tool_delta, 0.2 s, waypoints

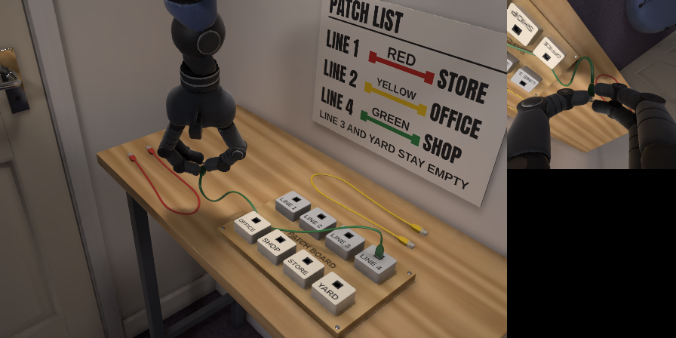R -86 484 733, -4 99 16, -100 -5 8, 4, tips 0 -14 159, 15 13 160, -15 12 160. Base. Camera 605, 0 55 83, 100 -1 0

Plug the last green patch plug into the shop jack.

R546502496504504518496t500506497i500495497m500497498 B500500500
